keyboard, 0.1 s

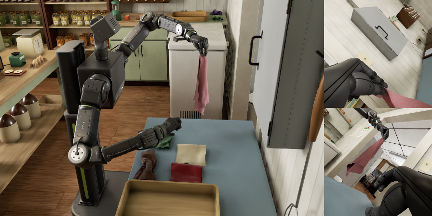R 40 767 1228, 46 71 53, 48 -71 52, 39, tips 12 13 104, 20 65 105, 6 66 105, -8 33 55, -18 33 49. L 192 512 1519, 32 82 -48, -45 57 68, 0, tips 13 -35 106, 22 -41 105, 4 -41 106, -8 -36 47, -18 -35 43. Base. Camera 1675, -1 47 88, 100 3 0

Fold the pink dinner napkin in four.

R> d4 r3 w3 i1 e1 j2 x1
